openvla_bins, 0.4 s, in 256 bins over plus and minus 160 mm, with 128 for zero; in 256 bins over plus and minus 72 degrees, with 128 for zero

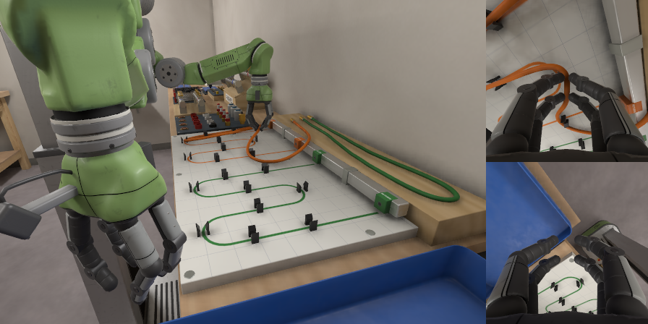R -119 121 288, 4 92 40, -92 -12 37, 24, tips 18 -20 147, 18 19 147, -18 20 147, -18 -20 147. L 62 -136 977, 3 92 40, 97 6 -21, 5, tips 19 10 148, 18 -11 147, -18 -10 148, -18 11 148. Base. Camera 299, -3 -92 -40

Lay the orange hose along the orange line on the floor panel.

128 128 128 128 128 128 50 128 128 128 128 128 128 128 128 128 128 128 128 116 141 138 126 91 112 0 128 128 128 128 128 128 128 128 128 128 128 128 128 128 128
